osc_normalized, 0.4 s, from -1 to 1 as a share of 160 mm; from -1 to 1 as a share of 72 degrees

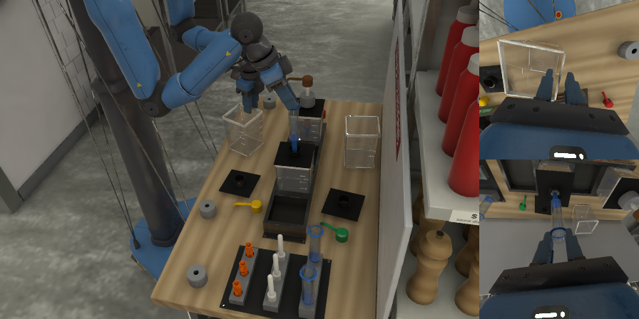R 485 -145 331, 41 11 -91, -26 97 0, 27. L 303 91 140, -8 3 -100, 39 92 0, 26. Base. Camera 656 -1042 920, -26 71 -65, 96 26 -10

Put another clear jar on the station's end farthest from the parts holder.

[0.003, 0.003, -0.213, 0.000, 0.000, 0.000, 0.72, 0.002, -0.003, -0.158, 0.001, 0.002, -0.007, 1.00, 0.000, 0.000, 0.000]
